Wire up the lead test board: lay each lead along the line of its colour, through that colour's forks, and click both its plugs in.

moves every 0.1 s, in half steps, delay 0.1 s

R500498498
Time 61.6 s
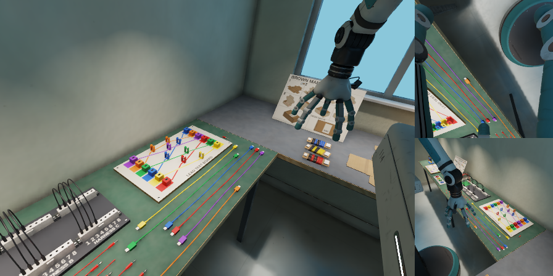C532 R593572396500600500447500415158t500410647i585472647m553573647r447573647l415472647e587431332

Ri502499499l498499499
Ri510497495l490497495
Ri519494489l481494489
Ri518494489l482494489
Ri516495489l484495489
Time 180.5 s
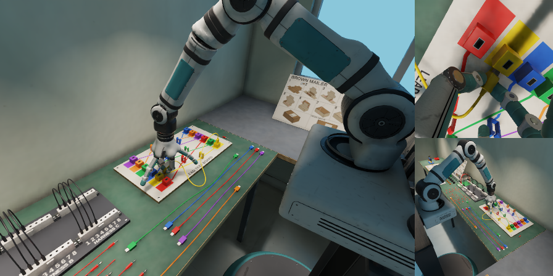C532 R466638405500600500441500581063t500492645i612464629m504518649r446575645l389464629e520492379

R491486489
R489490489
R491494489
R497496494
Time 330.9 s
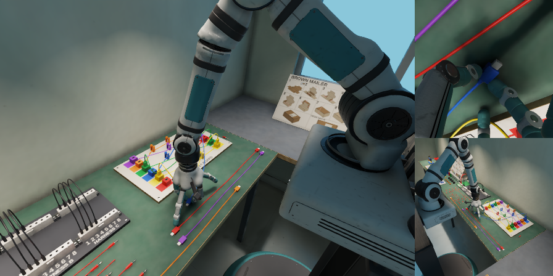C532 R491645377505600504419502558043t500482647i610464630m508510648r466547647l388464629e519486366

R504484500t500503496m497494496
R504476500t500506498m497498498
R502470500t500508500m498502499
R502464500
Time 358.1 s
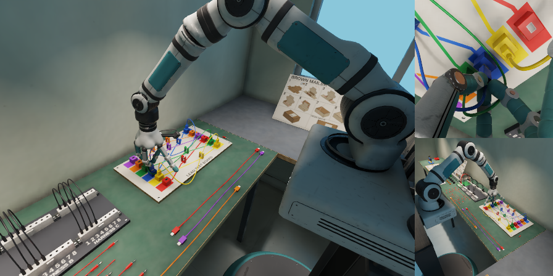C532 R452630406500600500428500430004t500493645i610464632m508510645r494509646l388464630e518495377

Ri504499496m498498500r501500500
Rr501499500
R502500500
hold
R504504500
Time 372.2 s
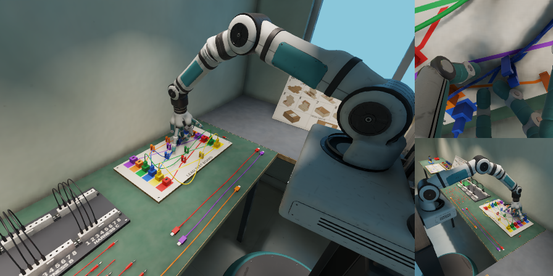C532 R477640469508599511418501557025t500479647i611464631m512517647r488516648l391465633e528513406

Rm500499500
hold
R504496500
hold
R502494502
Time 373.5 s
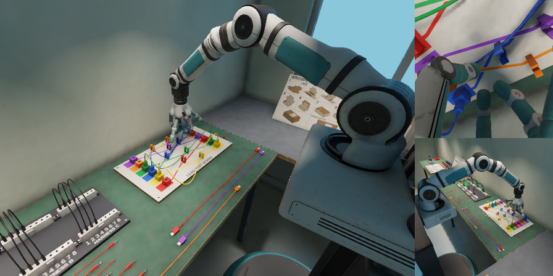C532 R474629469503600504418500557024t500480647i612464630m512516647r488516647l388464629e531508406

R497446494494500503500
R498462496
R500482498
hold
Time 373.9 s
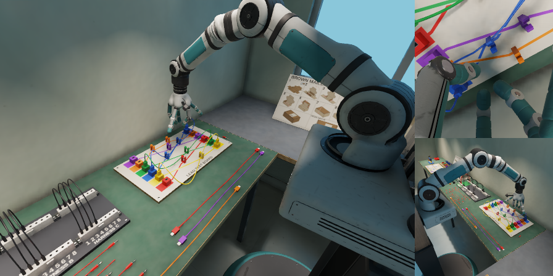C532 R473618468500600500418500557024t500480647i612464630m512516647r488516647l388464629e533502404

hold
hold
Rt500502500i504499496m503504500r501499500l501500500
hold
Ri504499496m503504500
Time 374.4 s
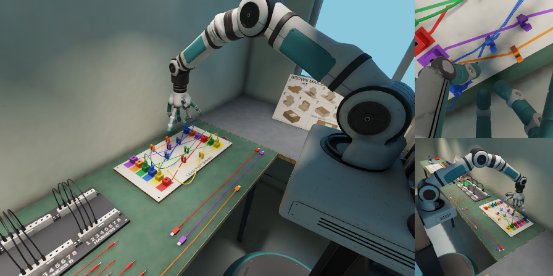C532 R473617468500600500418500557024t500481647i614463628m513518647r488516647l388464629e533502404

Ri503499496m503504499
Rm503504499
Ri503499497m504505500
Rm505507501
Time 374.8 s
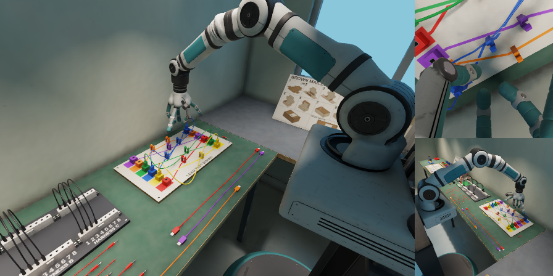C532 R473617468500600500418500557027t500482647i615463627m516522646r489515647l389464630e533502404

Rm505507501
Rm505507501
R502498500m505507501
Rm505507501
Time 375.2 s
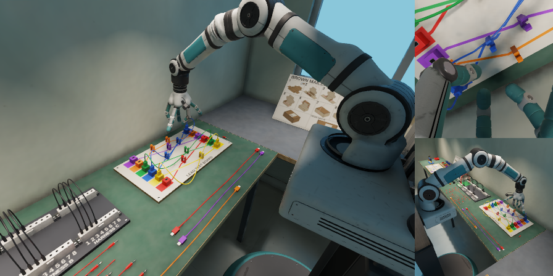C532 R473617468500600500418500557033t500482647i618462624m522530647r489515647l389464630e533502404

Rm505507500
R508498499m505507500
R532496497500498502500m505507500
R563494494500494500500m505507500
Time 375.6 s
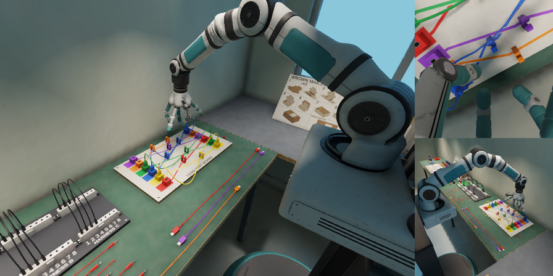C532 R474618468500600500418500557040t500482647i618462624m528538647r489515647l389464630e533501404

R589492493498494500500m505507499
R602492490498494500500
R608494491500492500500
R609494491500492498500
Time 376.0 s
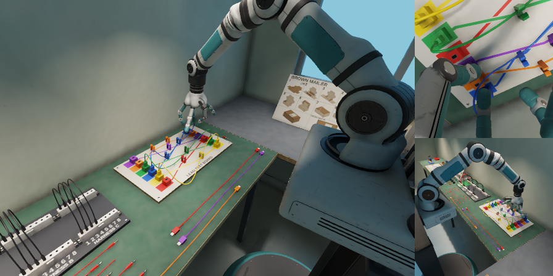C532 R493616466500600499415500553046t500482647i618462624m533546647r489515647l389464630e541491404

R609492491498492498500
R609492491498492498500
R609492491498492498500
R609494491498492498500
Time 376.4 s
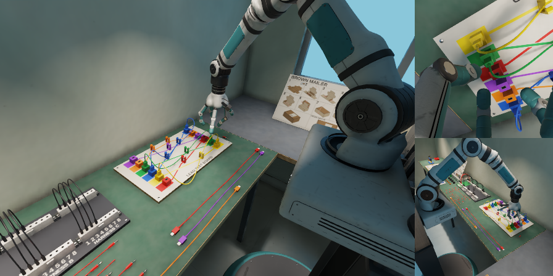C532 R517615464501600499412501548047t500482647i618462624m534546646r489515647l389464630e553481403

R607496493498492498500
R607502493498492498500
R605516497500492498500
R602530501500492498500
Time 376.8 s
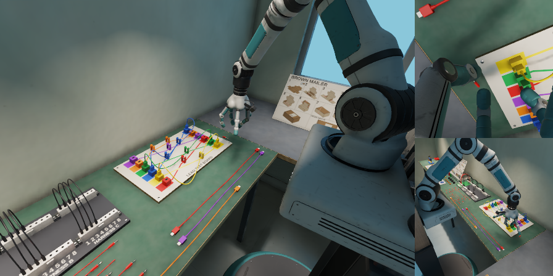C532 R541615463501600498409502542047t500482647i618462624m534546646r489515647l389464630e564475403

R600538502500494498500
R598544502498494498500
R588552501498492498500
R572560500500494498500
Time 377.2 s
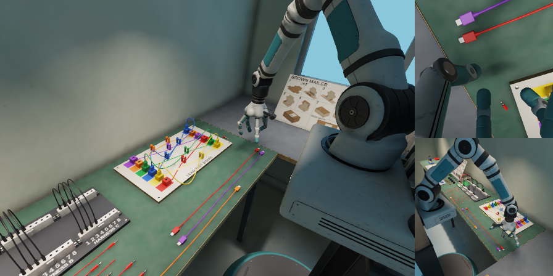C532 R563625464502600497407503537047t500482647i618462624m534546646r489515647l389464630e573478408

R541562494500496498500
R511554491
R499532494
hold
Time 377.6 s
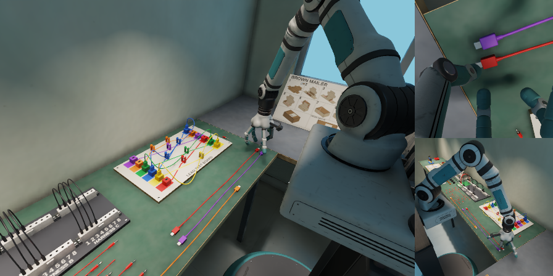C532 R570637463503600496406504534047t500482647i618462624m534546646r489515647l389464630e576485415

R500496498502500500500
R500496498
R500500498
R504516498496500504500
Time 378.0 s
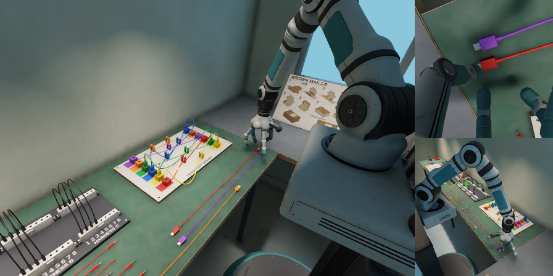C532 R570638463503600497406504534047t500482647i618462624m534546646r489515647l389464630e576486416

R508532497493500505500
R507534495495502506500
R501524492498502502500
R495512487
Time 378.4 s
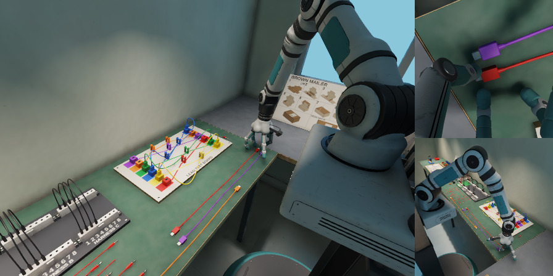C532 R571644462500600493406502535047t500482647i618462624m534546646r489515647l389464630e577491419

R490504483
R490500483
R492500485
R495502491
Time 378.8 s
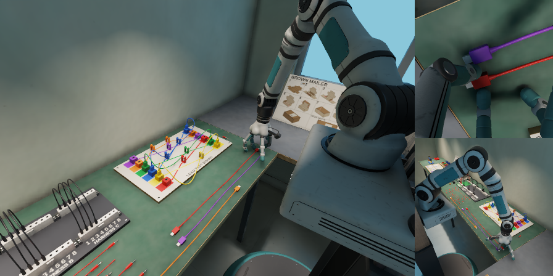C532 R569645459500600493406503535047t500482647i618462624m534546646r489515647l389464630e576491420

R498500496r501500499
Rr501501500
Rr501502500
Rr500502500
Rr499502501
R498498498r498502501
R498498496r498502502
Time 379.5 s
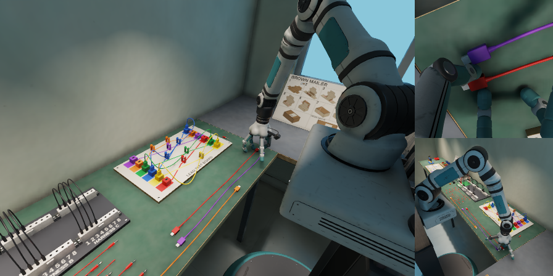C532 R568646459500600493406503535046t500482647i618462624m534546646r490515646l389464630e576491419

Rr497502502
R500500498r498501502
hold
Rr499500501
Rt500502500r503496500
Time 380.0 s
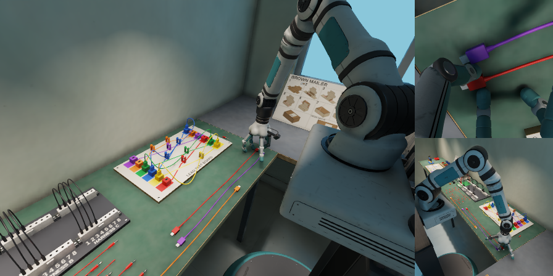C532 R568645459500600493406503535046t500482647i618462624m534546646r489514647l389464630e575491419

hold
Rr504496500
Rr504496499
Rt500502499r504496499
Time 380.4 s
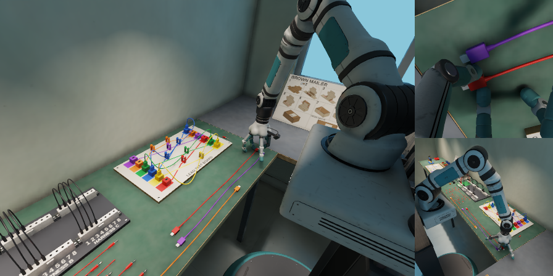C532 R568645459500600494406502535043t500483647i618462624m534546646r492511647l389464630e575491419

Rt500503499r504495499
Rt500504499r504495498
Rt500505498r504495497
Rt500506497r502496497
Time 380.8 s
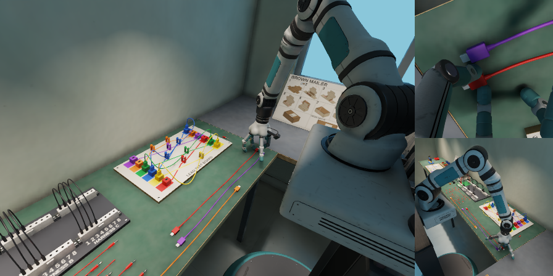C532 R568645459500600494406502535042t500483647i618462624m534546646r493510648l389464630e575491419

Rt500507496r500497497
Rt500507496r499498498
Rr499497498
Rr500495497
